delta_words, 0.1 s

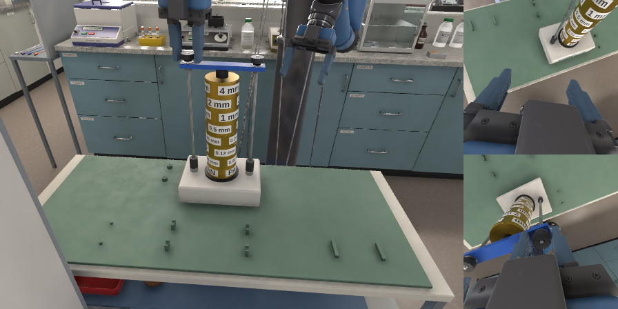R -90 177 645, 0 100 0, -96 0 27, 37. L 192 255 765, -31 82 -48, -84 0 54, 94. Base. Camera 547, 1 56 83, 100 -2 0

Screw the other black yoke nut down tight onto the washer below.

R up 1 ccw 30 L right 0 B500500500
